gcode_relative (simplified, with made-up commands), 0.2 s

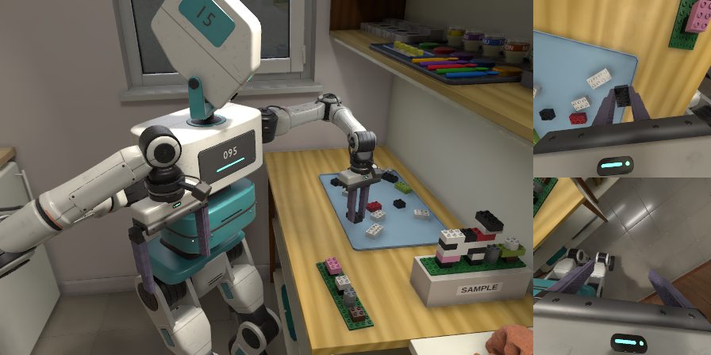R 278 -290 262, 0 0 -100, 0 -100 0, 128. L 337 363 77, -1 1 -100, -40 -92 0, 30. Base. Camera 822 -655 775, -58 68 -45, 77 64 -2

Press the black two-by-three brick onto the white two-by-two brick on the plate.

T2 G91 G1 X20.7 Y-51.8 Z2.1 A-0.2 B-0.1 C-3.1 S20.2
